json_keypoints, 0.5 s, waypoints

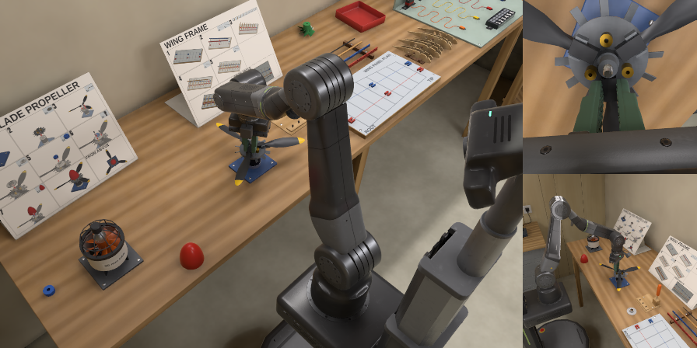R 505 -103 106, 0 0 -100, -85 -52 0, 13. Base. Camera -211 548 1068, 48 -47 -75, -70 -72 0
{"arm": {"points": [505.1, -103.1, 225.7, 519.5, -94.1, 105.8, 491.4, -111.4, 105.6]}, "base": [0.0, 0.0, 0.000]}

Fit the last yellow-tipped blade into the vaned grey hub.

{"arm": {"points": [505.4, -102.8, 221.4, 525.9, -89.6, 101.5, 485.1, -114.8, 101.4]}}
